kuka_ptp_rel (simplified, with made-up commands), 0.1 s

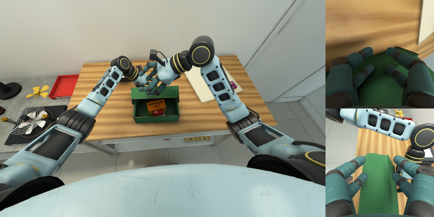R joints 34 18 -30 118 68 -87 59, 431 31 272, 11 77 -63, 99 -4 13, 48, tips 18 -32 131, 19 32 132, -19 32 131, -19 -32 131. L joints 46 10 -38 60 66 -81 110, 557 11 73, -4 -59 -81, -8 -80 59, 22, tips 19 19 131, 19 -19 131, -19 -19 131, -19 19 131. Torso joints 794. Base. Head -5 60. Camera 121 -6 616, 49 -4 -87, -9 -100 0

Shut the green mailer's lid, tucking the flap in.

R: PTP_REL {A1 0.12, A2 0.01, A3 0.04, A4 -0.53, A5 0.10, A6 0.12, A7 -0.43}
R: GRIP(46.9)
R: SET_middle({middle_x 0.0, middle_y -2.1, middle_z 0.0})
R: SET_ring({ring_x 0.0, ring_y 1.1, ring_z 0.1})
L: PTP_REL {A1 -0.03, A2 0.02, A3 -0.01, A4 0.11, A5 -0.02, A6 -0.01, A7 0.06}
L: GRIP(22.1)
